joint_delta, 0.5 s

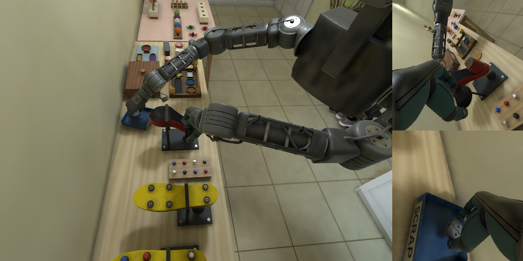R joints 64 50 -75 60 51 -40 6, 704 -498 45, 7 -39 -92, 98 18 0, 24, tips 15 19 124, 15 73 125, 6 44 63, -10 43 55. L joints 91 2 -82 46 118 -68 -88, 638 -118 273, 34 -20 -92, 50 87 0, 23, tips 15 -20 124, 15 -72 126, 6 -45 62, -11 -43 55. Torso joints 378. Base. Camera 863 200 804, -38 -47 -80, -82 56 6

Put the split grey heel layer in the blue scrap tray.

R479479499466490529502499t500499500i500501500m500500500r500500500 L500501500502500500501485t501487498i501513497m500500500r500500500 B500500500
